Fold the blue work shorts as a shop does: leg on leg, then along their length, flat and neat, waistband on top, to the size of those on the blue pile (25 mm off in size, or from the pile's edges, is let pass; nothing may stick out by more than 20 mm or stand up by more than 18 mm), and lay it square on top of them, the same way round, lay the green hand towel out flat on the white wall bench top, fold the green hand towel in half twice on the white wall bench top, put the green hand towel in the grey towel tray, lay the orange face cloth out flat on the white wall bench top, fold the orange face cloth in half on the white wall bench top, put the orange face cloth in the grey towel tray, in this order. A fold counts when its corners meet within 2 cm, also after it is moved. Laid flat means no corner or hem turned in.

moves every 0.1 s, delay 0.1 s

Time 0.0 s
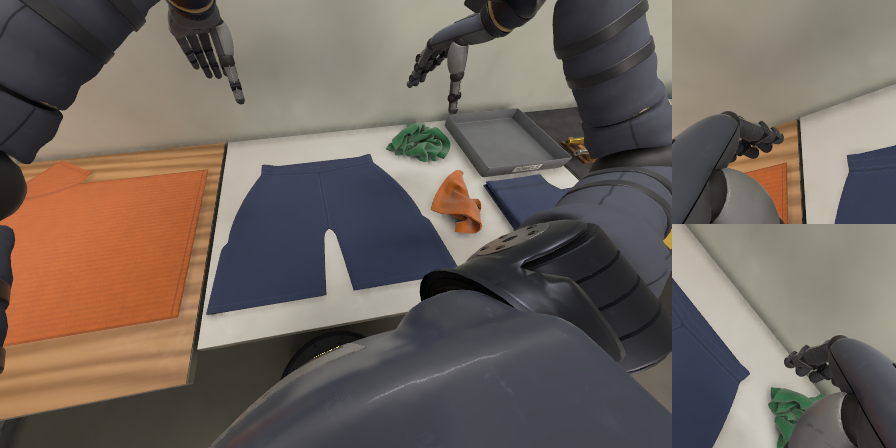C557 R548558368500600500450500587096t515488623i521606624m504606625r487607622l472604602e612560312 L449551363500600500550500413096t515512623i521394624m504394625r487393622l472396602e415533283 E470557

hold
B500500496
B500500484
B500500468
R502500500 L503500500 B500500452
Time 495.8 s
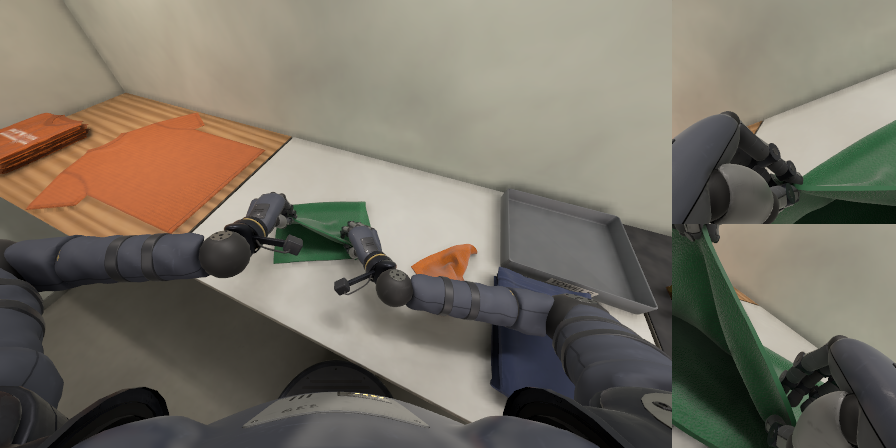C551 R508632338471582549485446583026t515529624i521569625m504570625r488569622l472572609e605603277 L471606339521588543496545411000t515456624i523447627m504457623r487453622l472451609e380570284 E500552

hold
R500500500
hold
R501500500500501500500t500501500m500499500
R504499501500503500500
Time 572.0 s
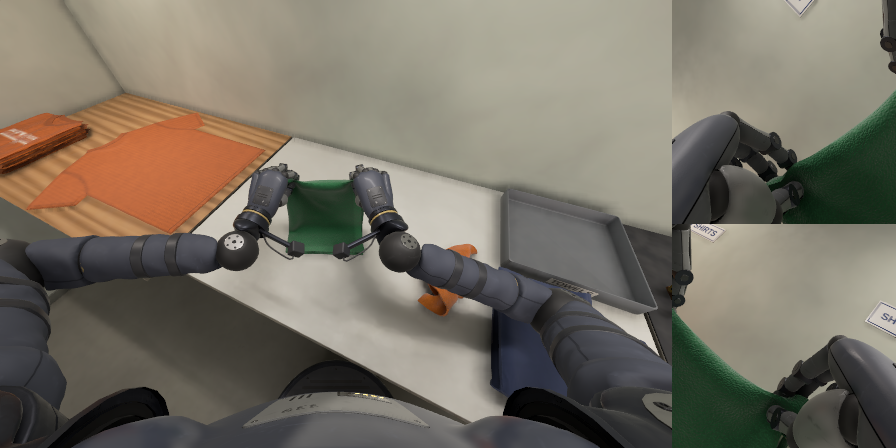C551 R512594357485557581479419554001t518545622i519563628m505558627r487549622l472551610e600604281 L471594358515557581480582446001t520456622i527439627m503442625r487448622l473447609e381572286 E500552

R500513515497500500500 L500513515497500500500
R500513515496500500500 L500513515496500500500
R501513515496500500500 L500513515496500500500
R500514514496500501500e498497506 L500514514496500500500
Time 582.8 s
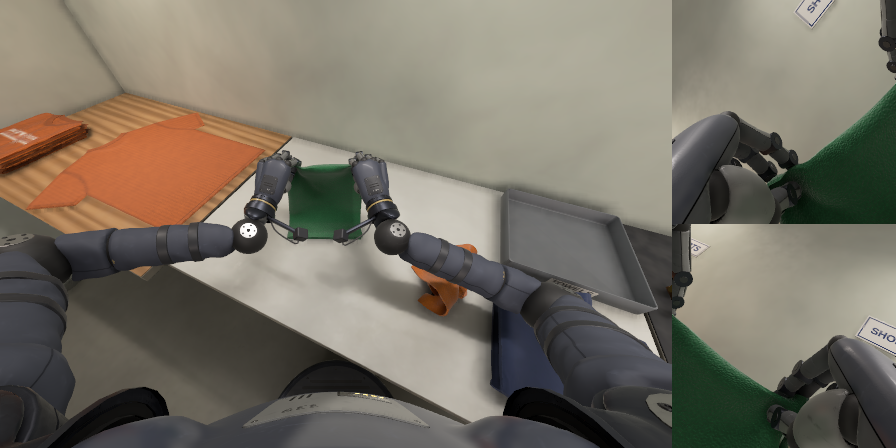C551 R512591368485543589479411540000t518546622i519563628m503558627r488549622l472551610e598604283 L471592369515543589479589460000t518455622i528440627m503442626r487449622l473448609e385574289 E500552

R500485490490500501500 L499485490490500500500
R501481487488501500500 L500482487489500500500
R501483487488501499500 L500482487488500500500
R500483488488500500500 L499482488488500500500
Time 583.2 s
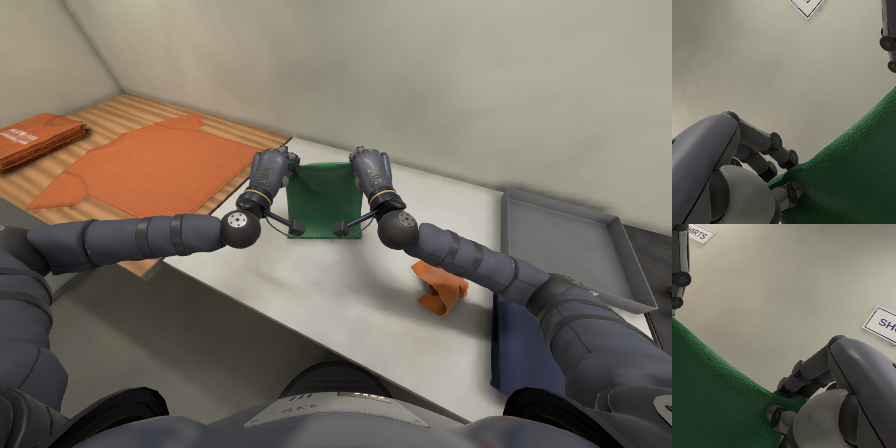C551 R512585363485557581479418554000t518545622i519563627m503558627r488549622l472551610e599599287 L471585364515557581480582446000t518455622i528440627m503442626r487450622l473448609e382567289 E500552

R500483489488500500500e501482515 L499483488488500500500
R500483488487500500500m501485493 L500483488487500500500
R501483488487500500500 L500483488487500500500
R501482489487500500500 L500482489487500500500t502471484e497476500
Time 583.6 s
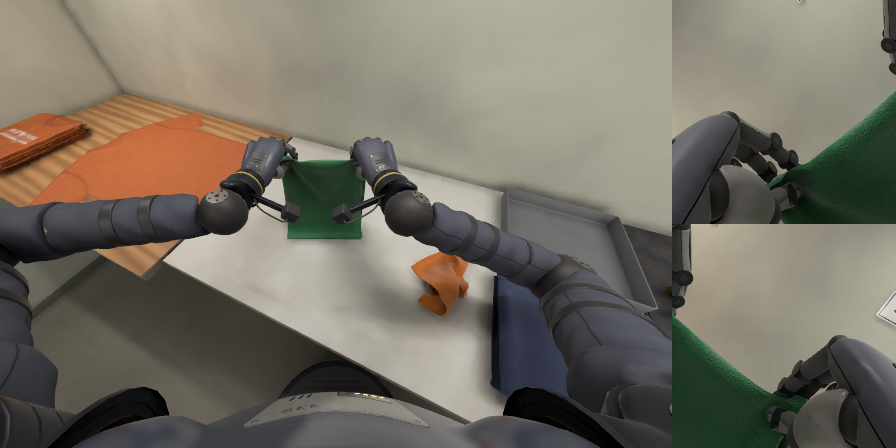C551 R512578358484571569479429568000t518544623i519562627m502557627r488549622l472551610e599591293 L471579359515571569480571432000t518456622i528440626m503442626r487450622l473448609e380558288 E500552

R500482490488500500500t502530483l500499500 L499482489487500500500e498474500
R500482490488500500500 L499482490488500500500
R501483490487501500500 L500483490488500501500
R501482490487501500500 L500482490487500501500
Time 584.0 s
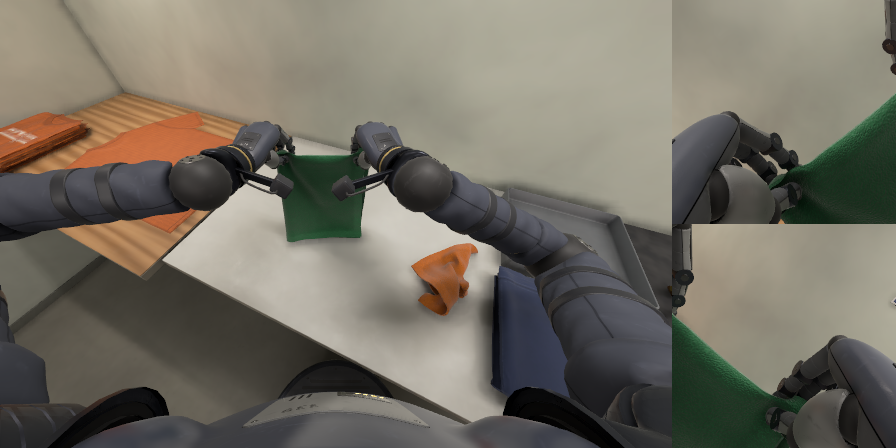C551 R511571353484582555479443580000t518543623i519561627m502556627r488549622l472550610e596584300 L471571354515582555480557420000t518456623i528440626m503442626r487450622l473448609e380548288 E500552

R500484489487500500500 L500484489487500500500
R500487488487500500500 L499487488487500500500
R501490487487500499500e492484510 L499490487487500500500
R501492485488501500500e492486508 L500492485487500500500
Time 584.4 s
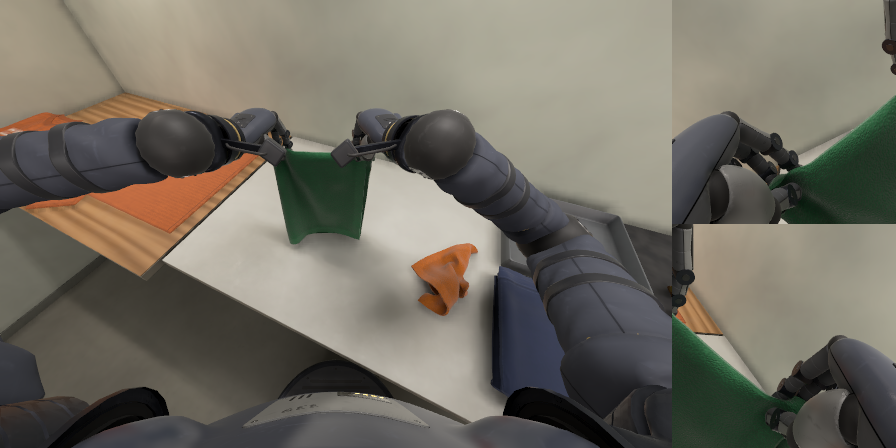C551 R511566347485591538478459589000t518543623i519561627m502556627r488549622l472550610e591577305 L471566347515591538479541411000t518456623i528441626m503442626r487450622l473448609e380541287 E500552

R501494484488501500500e493488508 L500494483488500500500
R501496483489500500500e497485506 L500495482489500500500
R500496482489500500500e500481506 L499496482489500500500
R500497482489501500500e503479505 L499497482489500500500
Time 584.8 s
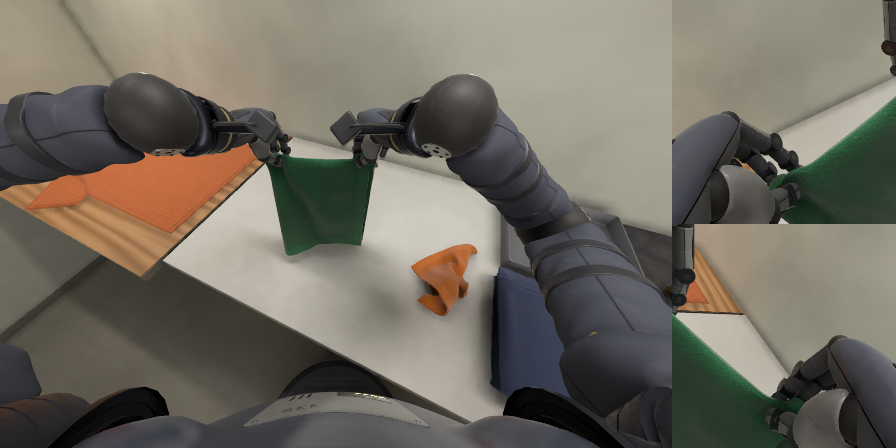C551 R511564338485596523478474594000t518543623i519560627m502555627r488549622l472550610e590571308 L471565339516596522479525406000t517456623i528441626m503443625r487450622l473448609e380537287 E500552

R500499482489501500500e506478503 L499498482490500500500
R501499482491501500500t502532482e507479501 L499499482491500500500
R501500482493500500500e507482500 L499500481493499500500
R501501481494500500500e507482499 L500500481494499500500
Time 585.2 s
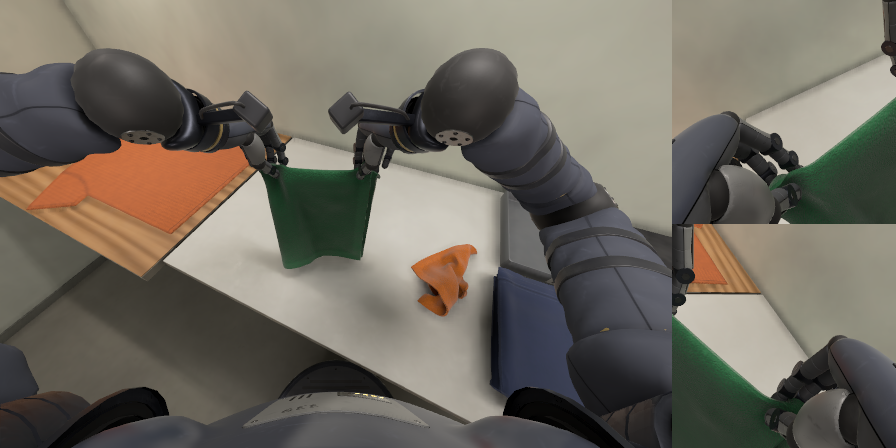C551 R511564330485598510479487597000t518543623i519560627m502555627r488549622l472550610e592563309 L471564330516598510479513403000t517456623i528441626m503443625r487450622l473448609e380535286 E500552

R501501481494501500500e507481499 L500501482494500500500
R501502482493501500500e506484499 L499502482493500500500
R500502483494500500500e507484498 L499502483494500500500
R500501490496500500500 L499501490496500500500
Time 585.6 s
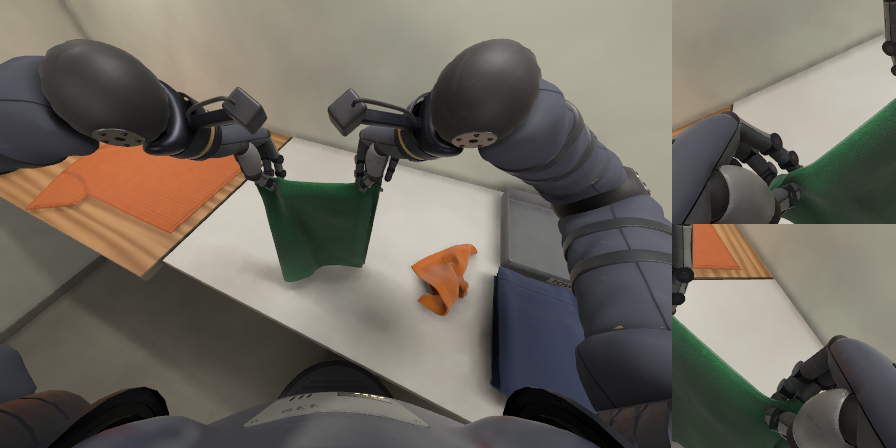C551 R512565321485599502479495598000t518543623i519560627m502555627r488549622l472550610e595556308 L471565322516599501479505402000t517456623i528441626m503443625r487450622l473448609e379533285 E500552

R501501497
hold
hold
hold
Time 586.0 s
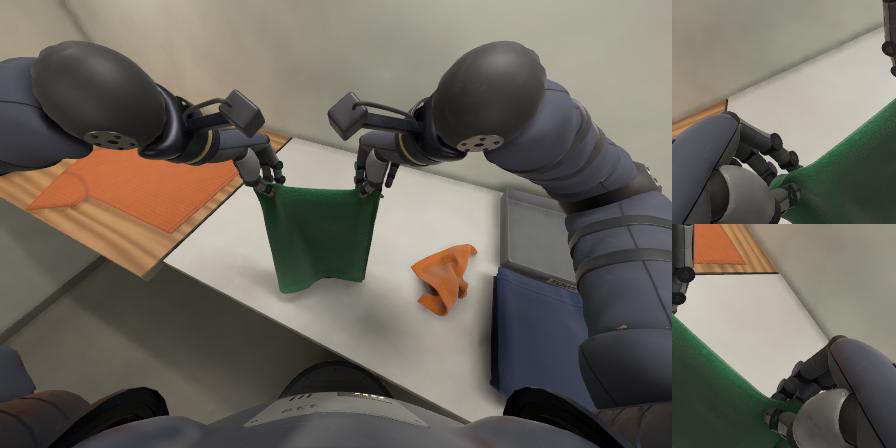C551 R512565320485599500479497598000t518542623i519560627m502555627r488549622l472550610e595555308 L471565321516599500479503402000t517456623i528441626m503443625r487450622l473448609e379533284 E500552

hold
hold
hold
hold
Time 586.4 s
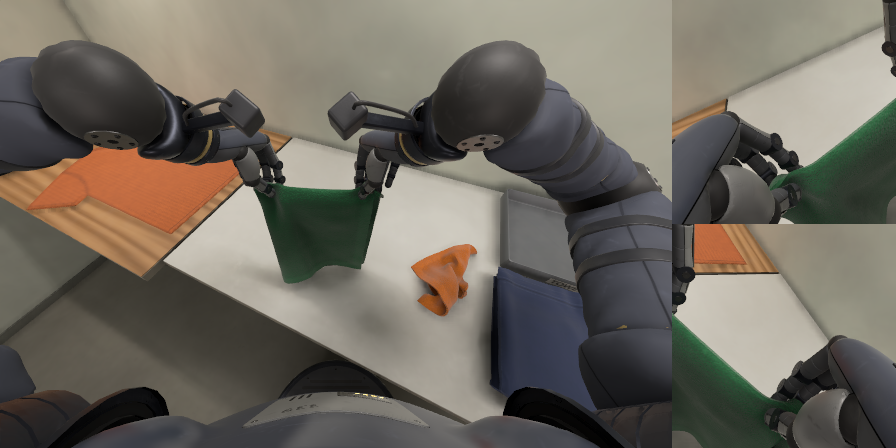C551 R512565320485599500479497598000t518542623i519560627m502555627r488549622l472550610e595555308 L471565321516599500479503402000t517456623i528441626m503443625r487450622l473448609e379533285 E500552

hold
hold
hold
hold
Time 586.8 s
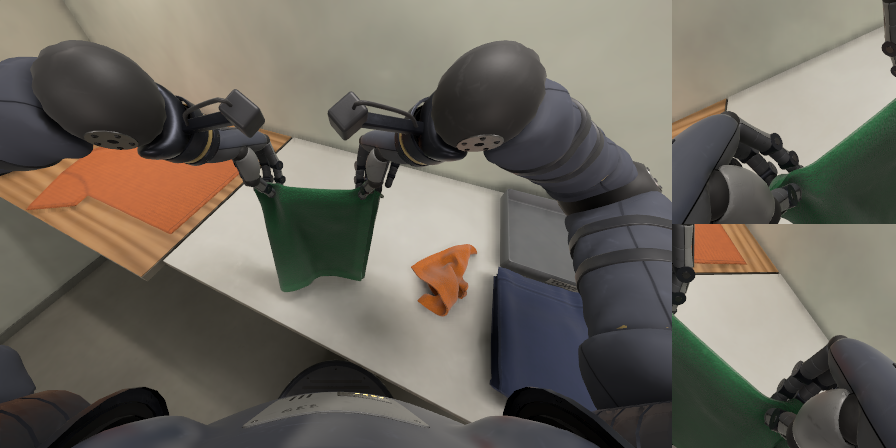C551 R512565320485599500479497598000t518542623i519560627m502555627r488549622l472550610e595555308 L471565321516599500479503402000t517456623i528441626m503443625r487450622l473448609e379533285 E500552

hold
hold
hold
hold
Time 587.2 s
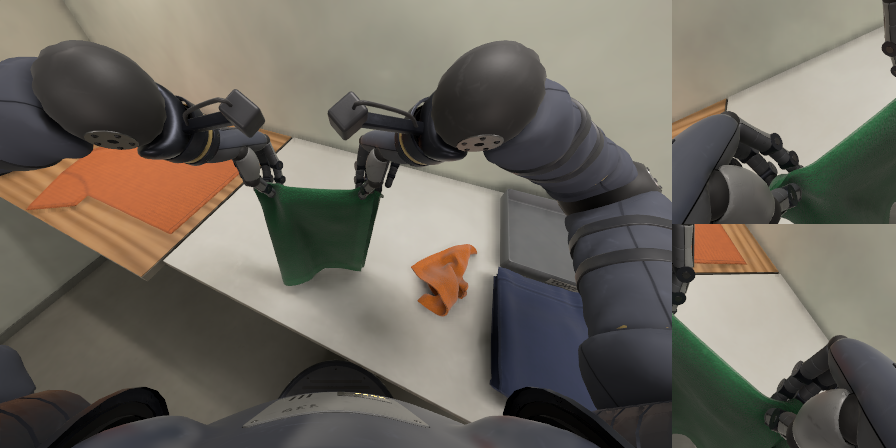C551 R512565320485599500479497598000t518542623i519560627m502555627r488549622l472550610e595555308 L471565321516599500479503402000t517456623i528441626m503443625r487450622l473448609e379533285 E500552

hold
hold
hold
hold
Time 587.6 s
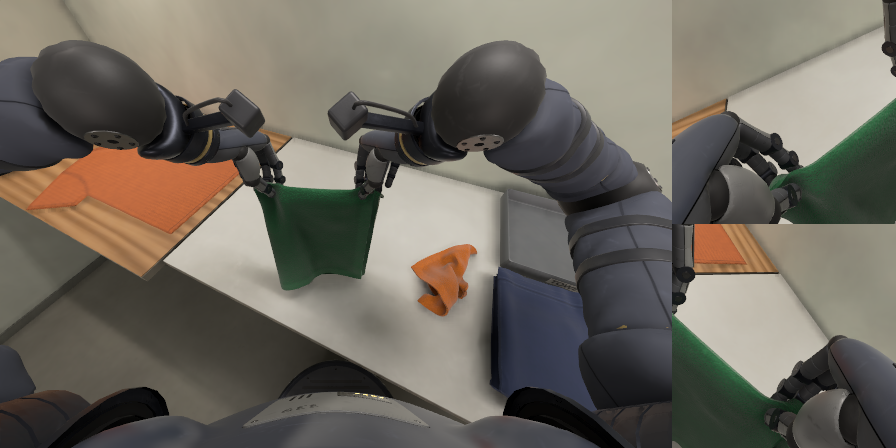C551 R512565320485599500479497598000t518542623i519560627m502555627r488549622l472550610e595555308 L471565321516599500479503402000t517456623i528441626m503443625r487450622l473448609e379533285 E500552

hold
hold
hold
hold
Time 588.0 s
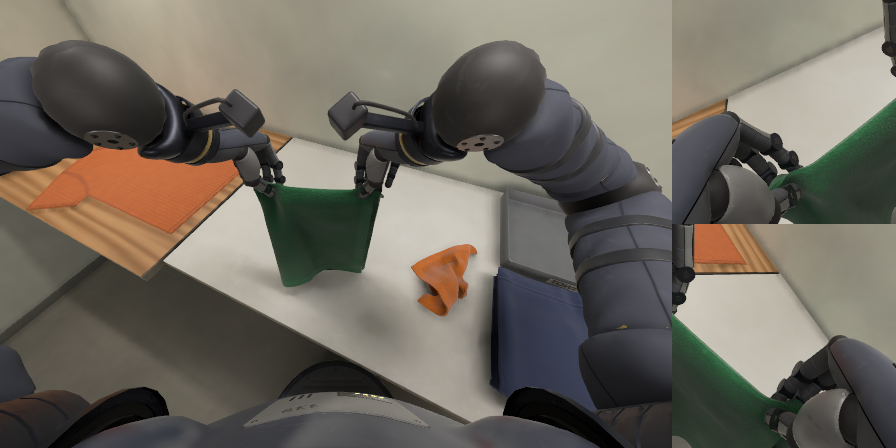C551 R512565320485599500479497598000t518542623i519560627m502555627r488549622l472550610e595555308 L471565321516599500479503402000t517456623i528441626m503443625r487450622l473448609e379533285 E500552

hold
hold
hold
hold
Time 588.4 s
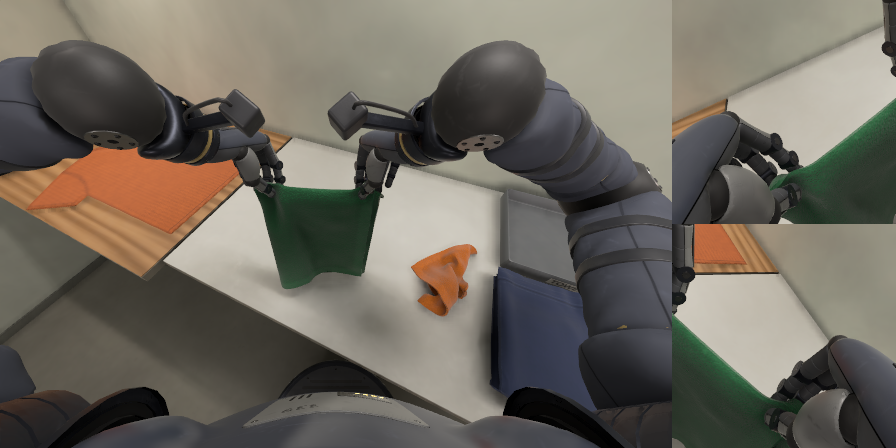C551 R512565320485599500479497598000t518542623i519560627m502555627r488549622l472550610e595555308 L471565321516599500479503402000t517456623i528441626m503443625r487450622l473448609e379533285 E500552

hold
hold
hold
hold
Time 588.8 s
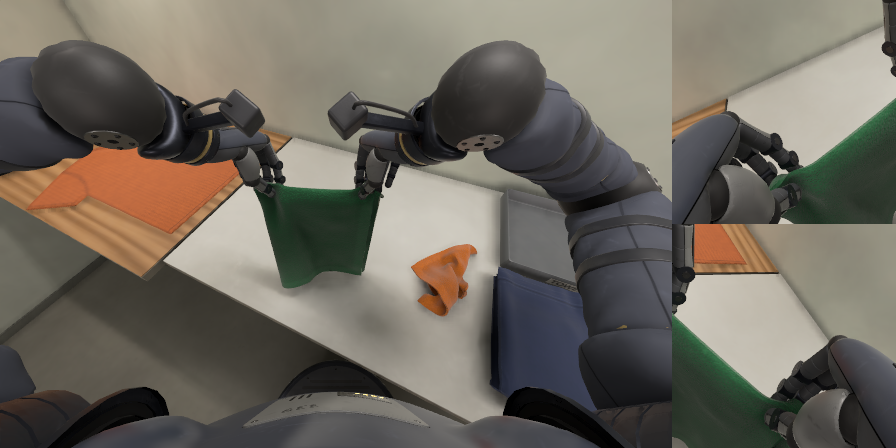C551 R512565320485599500479497598000t518542623i519560627m502555627r488549622l472550610e595555308 L471565321516599500479503402000t517456623i528441626m503443625r487450622l473448609e379533285 E500552

hold
R500501500 L499501500
R500506499e507495497 L500506499
R500512499e511494495 L500511499
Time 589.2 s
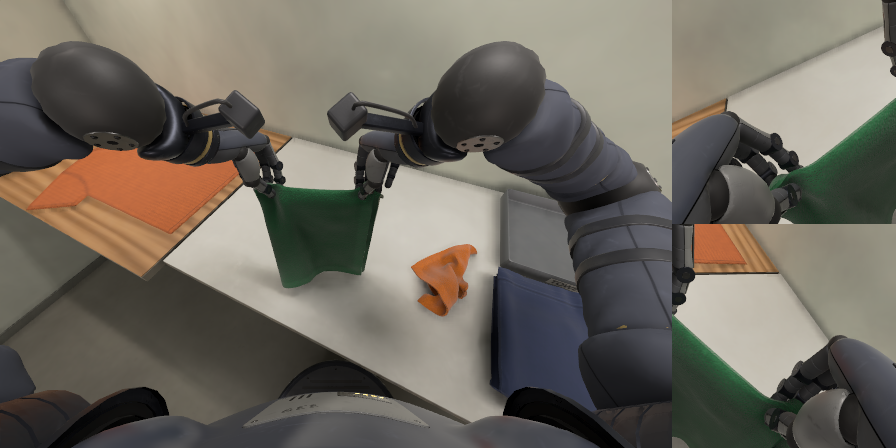C551 R511566320485599500479497598000t518542623i519560627m502555627r488549622l472550610e596554308 L471567320516599500479503402000t517456623i528441626m503443625r487450622l473448609e379534285 E500552

R501513503e509499495 L499513503501499500500
R501511507501501500500 L499511508502500500500
R501508512502501500500 L499508512502500500500
R500507515 L499507515
